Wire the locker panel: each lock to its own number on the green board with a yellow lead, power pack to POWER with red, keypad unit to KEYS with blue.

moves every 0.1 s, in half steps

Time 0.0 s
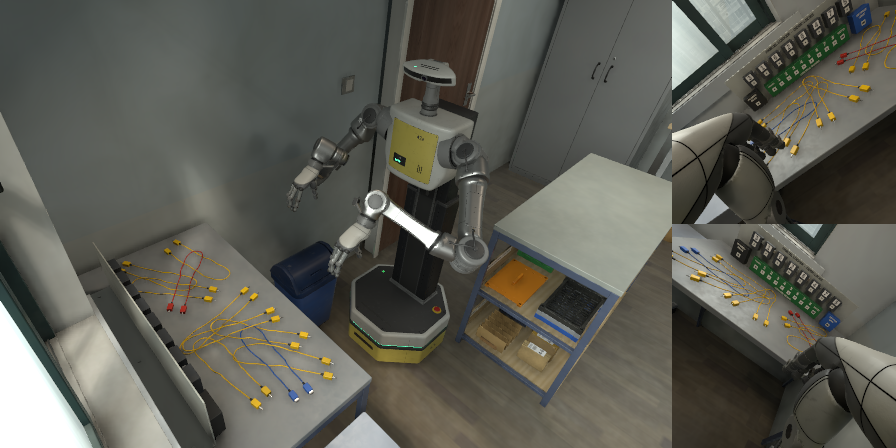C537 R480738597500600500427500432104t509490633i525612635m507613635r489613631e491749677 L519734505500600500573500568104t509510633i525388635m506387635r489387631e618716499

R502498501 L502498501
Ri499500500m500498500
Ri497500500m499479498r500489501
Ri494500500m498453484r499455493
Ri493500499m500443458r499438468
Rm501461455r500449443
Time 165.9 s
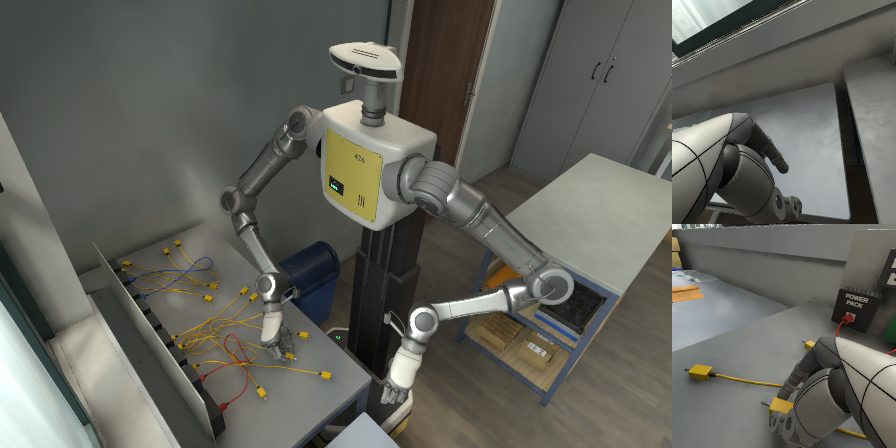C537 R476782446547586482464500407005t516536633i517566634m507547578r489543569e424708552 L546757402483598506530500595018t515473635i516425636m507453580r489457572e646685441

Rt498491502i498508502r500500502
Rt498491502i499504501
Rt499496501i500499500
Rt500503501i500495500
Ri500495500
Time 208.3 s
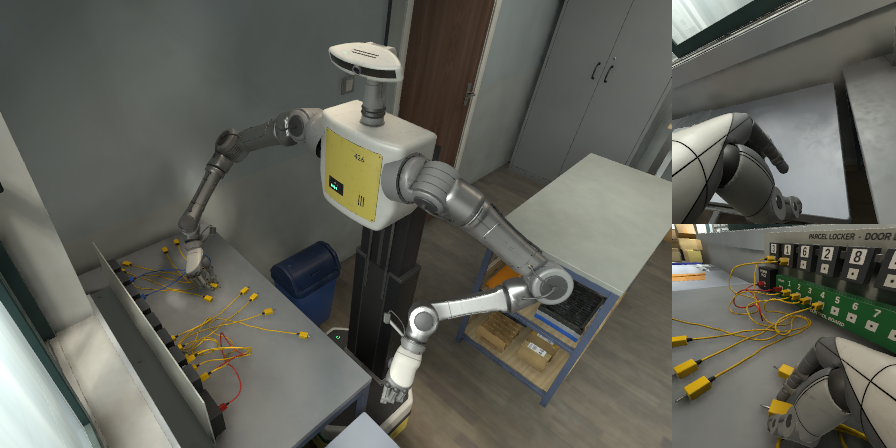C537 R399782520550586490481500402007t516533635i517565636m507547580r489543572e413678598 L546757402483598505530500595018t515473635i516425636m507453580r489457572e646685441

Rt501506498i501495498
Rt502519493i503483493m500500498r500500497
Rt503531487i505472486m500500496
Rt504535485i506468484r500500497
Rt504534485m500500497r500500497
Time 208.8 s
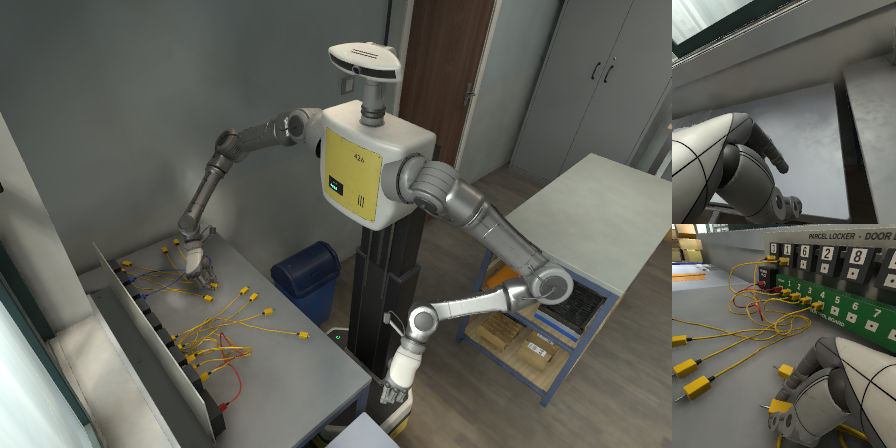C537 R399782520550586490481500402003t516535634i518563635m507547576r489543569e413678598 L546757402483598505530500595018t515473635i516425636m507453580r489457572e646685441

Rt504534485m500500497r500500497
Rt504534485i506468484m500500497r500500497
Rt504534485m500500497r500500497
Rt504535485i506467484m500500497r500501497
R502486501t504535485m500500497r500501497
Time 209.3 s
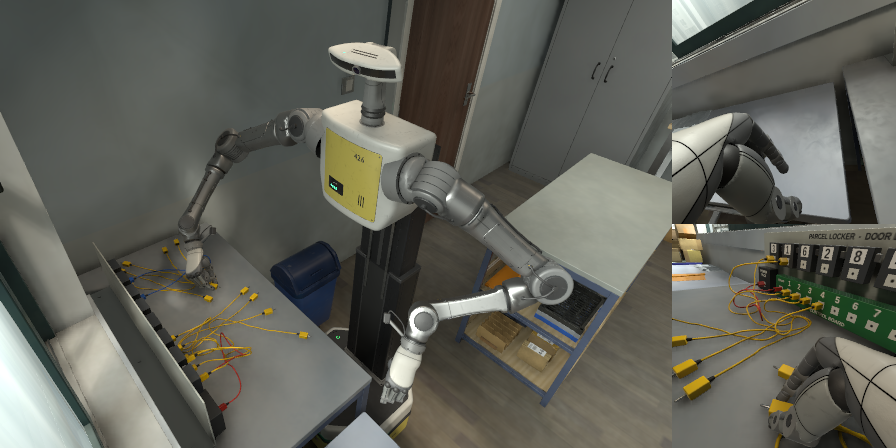C537 R399782520550586490481500402003t516536634i517563635m507547572r489544564e414678598 L546757402483598505530500595018t515473635i516425636m507453580r489457572e646685441

R502468501t504535485m500500497
R502444501t503529488i505472487m500501497r500501498
R502426501502504501500t502521493i503479492m500501497r500501498
R502416501504514500500t502518494i503482493m500501498e481416527
R502414501507526499500t502522492i504479491r500502499
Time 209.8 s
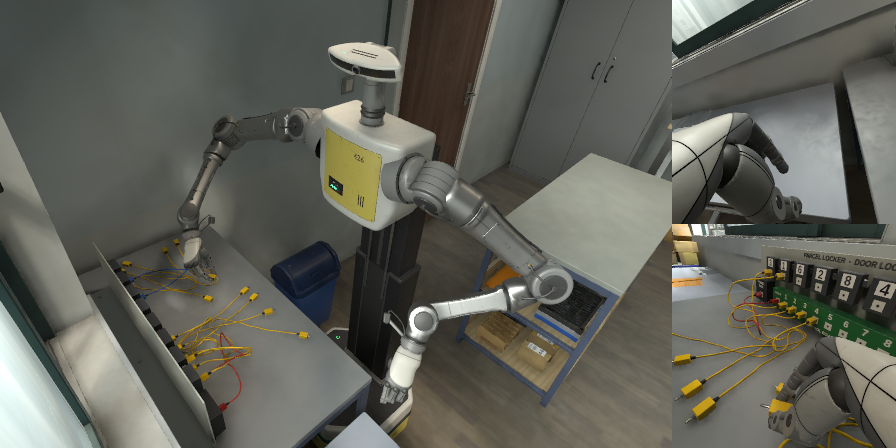C537 R399770520549587490479501402004t516535634i517564636m507548568r489545560e411665604 L546757402483598505530500595018t515473635i516425636m507453580r489457572e646685441

R502418501510532497500t503526490i505475489
R504424501510534496500t503528489i504472487
R502440501508532497500t504531487i506469485
R498458499505526498500t504534485i507467483
R501468496504520495500t504534485
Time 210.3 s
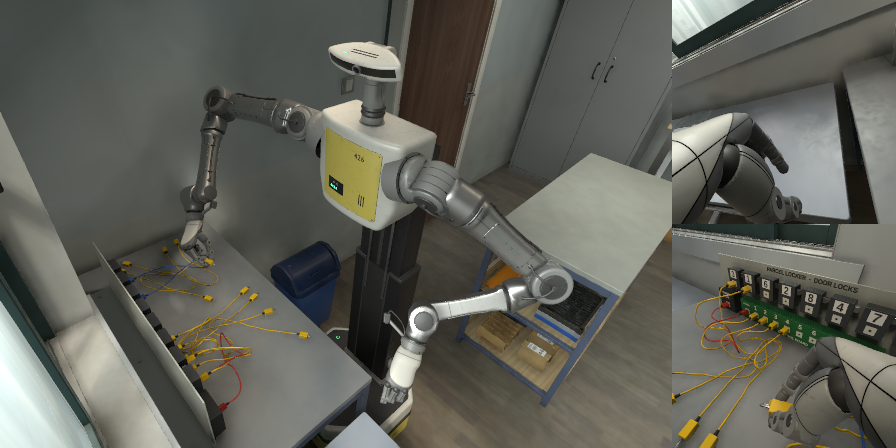C537 R399751520547587484453509412004t516536634i518563636m507549567r489547560e406641606 L546757402483598505530500595018t515473635i516425636m507453580r489457572e646685441

R507468494504520495500t503531487i505469485
R506468490507528494500t502523492i504477491
R503472488509534495500t502518494i503482493
R494478483509538495500t502522492i504478491
R491486475507538494500t503525491i505475490
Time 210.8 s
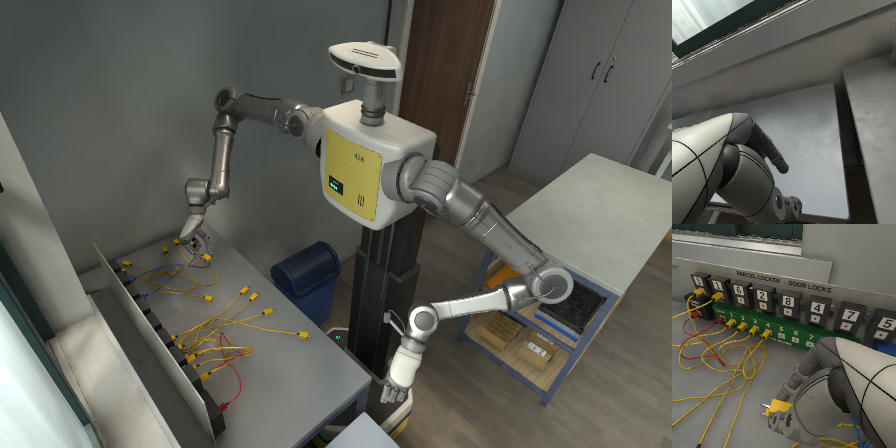C537 R399744517547586479435517426004t516536634i517564636m507549567r489547560e414647615 L546756403483598505530500595018t515473635i516425636m507453580r489457572e646685441

R490492470507540492500t503528489i505472487
R493496469506538491500t503531487i506469485
R493498469506538491500t504534485i507466483
R495500470506538491500t504534485m500500501
R495500470506538491500t504534485
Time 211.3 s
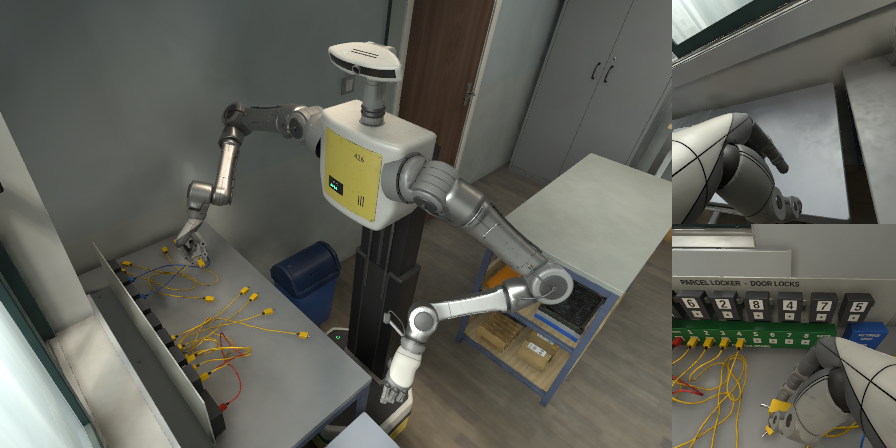C537 R396742509544584468415527454004t516536634i517563636m507549567r489547560e418661616 L546757402484598505530500595018t515473635i516425636m507453580r489457572e646685441

R495500470506536491500t504534485
R495498470504536491500t504534485
R497498471503536488500t504534485
R495498470503536488500t504534485e499542471
R495500470502536490500t504534485e498542467
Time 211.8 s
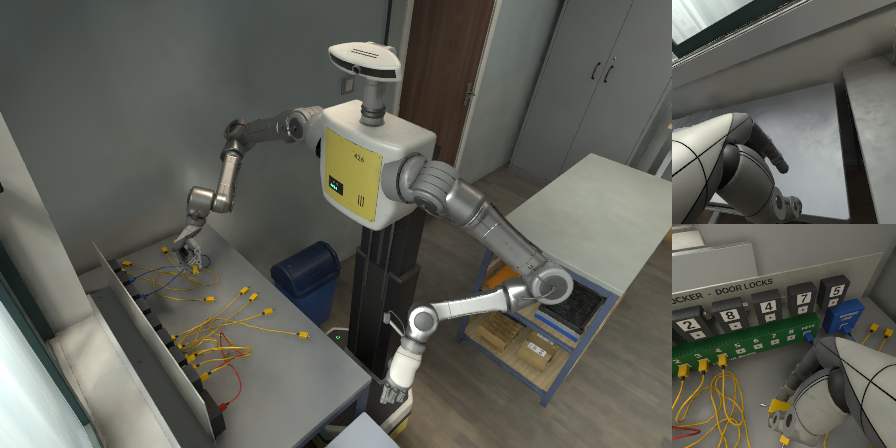C537 R394742499539581456408538488004t516536634i517563636m507549568r489547560e419674610 L546757402484598505530500595018t515473635i516425636m507453580r489457572e646685441

R495500470502536490500t504534485
R497498471502536490500t503531487i506469485
R495498470500538489500t502524491i504476490m500500499
R495500470498538488500t501518494i503482493
R495500470498536488500t501518494
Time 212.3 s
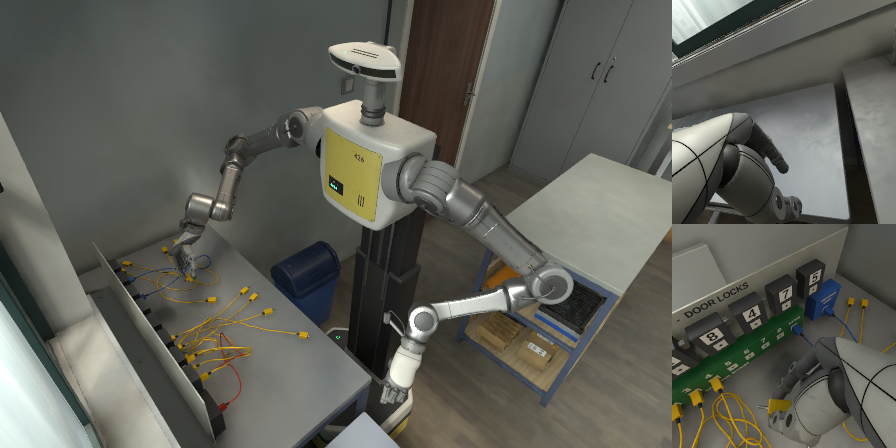C537 R392742491530577444414548519004t516536634i522563636m507549567r489547560e420686601 L546757402483598505530500595018t515473635i516425636m507453580r489457572e646685441

R497498471497536490500t502521493i499478491
R497498471497536490500t502520493i502480492
R495500470497536490500t502519494i501481493e504536457
R496500468496536490500t502517495i500483494m500500501e504534457
R497500469495538491500t502517495e509536456
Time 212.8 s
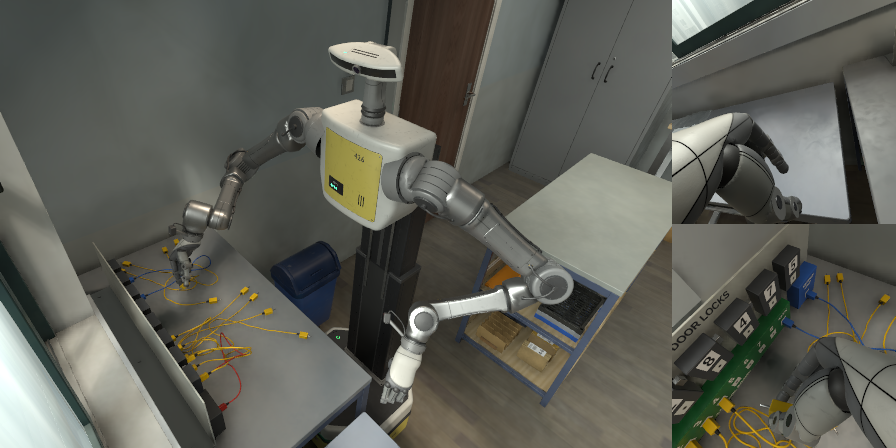C537 R390742483519574435428555541004t516535634i517564636m507549567r489547560e422696590 L546757402483598505530500595018t515473635i516425636m507453580r489457572e646685441

R497498469493538491500t502517495
R495504470492536493500t502517495
R494532472494532493500t502517495
R493564475495526496500t502517495e553564448
R490588481497514497500t502519494i503481493e566566453
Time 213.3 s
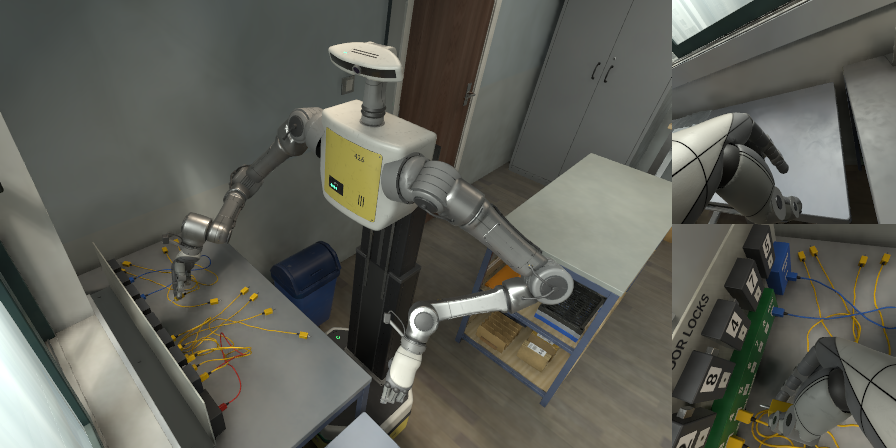C537 R387749474501568427449563558005t516535635i517564636m507549568r489547560e429707578 L546757402483598505530500595018t515473635i516425636m507453580r489457572e646685441

R491600486498506499500t503522492i504478491e549546464
R481594482t503526490i504475489
R472584478t503528489i503472487
R467556474t504531487i503469485
R469530475t504534485i505466483
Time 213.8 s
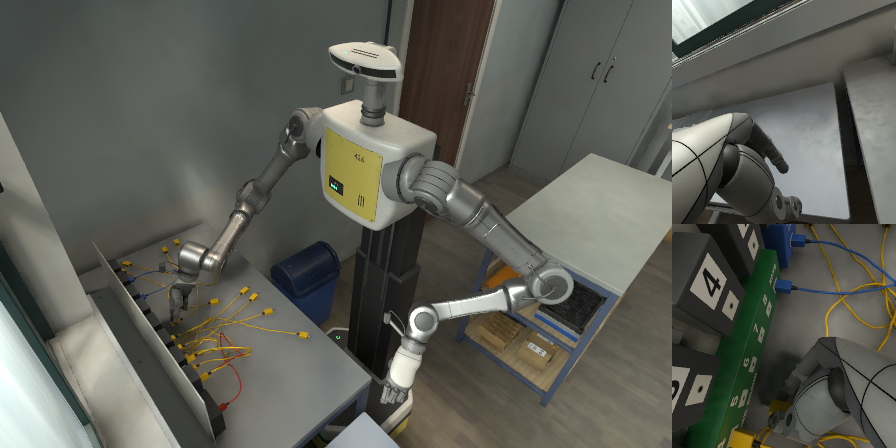C537 R381771468500568426452564559004t516536634i517563636m507549568r489547560e435715567 L546757402483598505530500595018t515473635i516425636m507453580r489457572e646685441

R482510486t505534485
Rt505534485i507467483
R501498503t504531487i505469485
Rt503523491i504477490m500500499
Rt502516495i502483494
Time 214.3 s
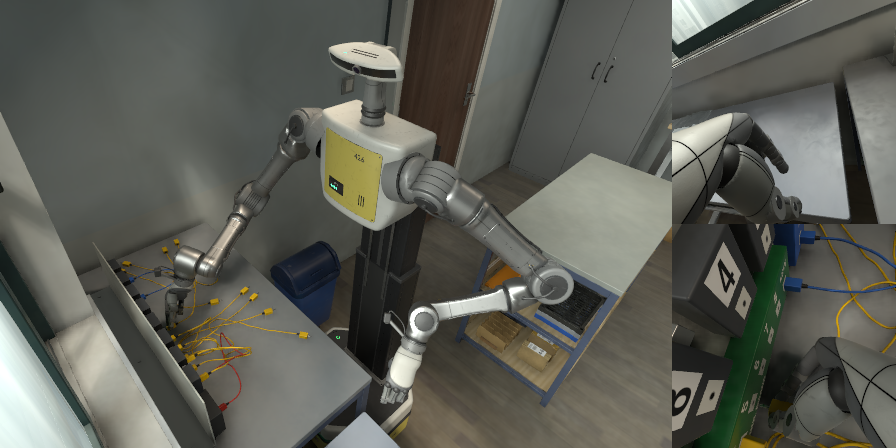C537 R379773466500568426451564559004t516536634i519564636m507549568r489547560e434715564 L546757402483598505530500595018t515473635i516425636m507453580r489457572e646685441

R495500496501500498500t502516495
R490498492503502499500
R490498492503502499500t503517495i503483494m500500501
R495498496
R496498499
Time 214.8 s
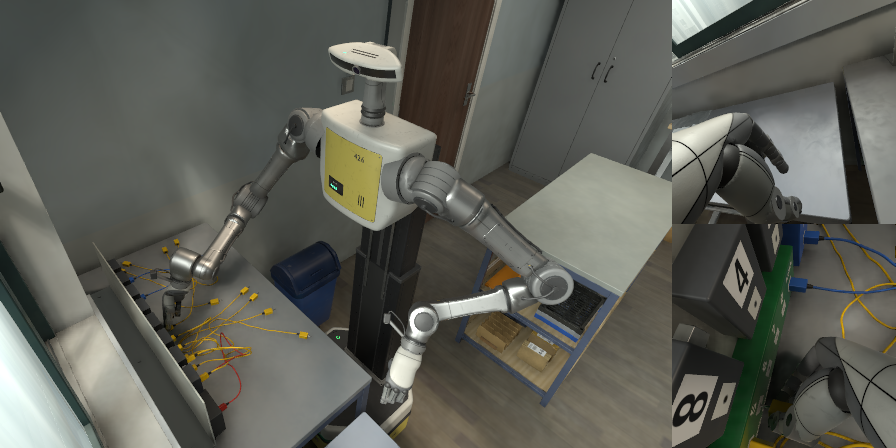C537 R377773464500569427452564561005t516535635i517564636m507548567r489547560e433714561 L546757402483598506530500595018t515473635i516425636m507453580r489457572e646685441

R496498499
hold
hold
R495498496t503518494e491494496
R490500492
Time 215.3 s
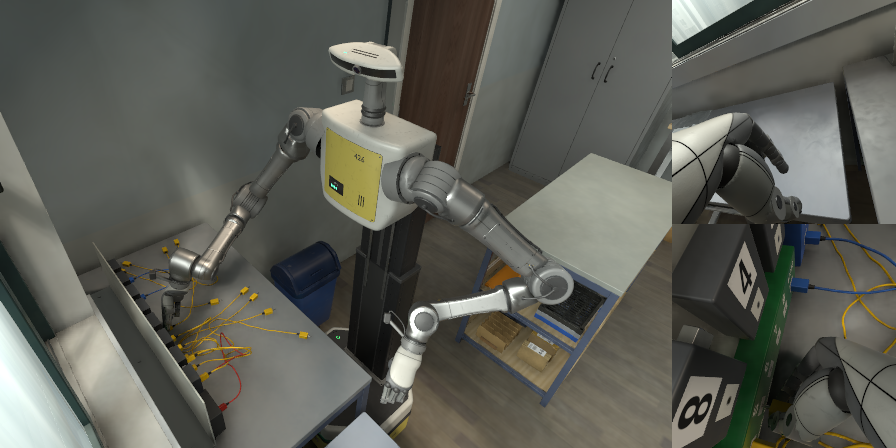C537 R376773463500569427452564561005t516535635i517564636m507548568r489547560e432714561 L546757402483598505530500595018t515473635i516425636m507453580r489457572e646685441

R487500488t503522492i504478491
R486500486t503526490i504475489
R486500486t504529489i505472487
R483498483t504532486i503469484
Rt504535484i503466482
